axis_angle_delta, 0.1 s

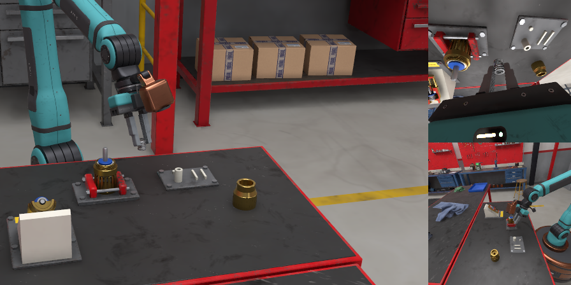R 566 8 125, 47 1 -88, -2 100 1, 21. Camera 1955 -809 865, -73 54 -42, 57 82 6

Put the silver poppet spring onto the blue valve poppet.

position: -0.1 -6.9 3.5; rotation: -0.06 -0.02 -1.00 7.5; gripper: 1.8
